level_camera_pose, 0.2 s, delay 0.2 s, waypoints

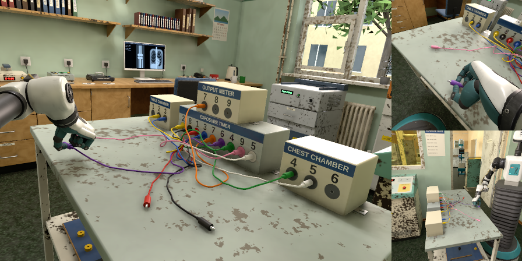R -332 281 699, -39 90 18, 49 4 87, 0, tips 18 35 106, 19 57 108, 7 44 64, -10 41 58, -21 40 52. Base. Camera 1109, 2 27 96, 100 -8 0
R417570425461590518549504587000t500500500i500500500m500500500r500500500l500500500 B500500500

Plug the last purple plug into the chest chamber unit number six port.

R442568432462590519581523554001t503522485i505479485m500501499r500501499l500501499 B501500500
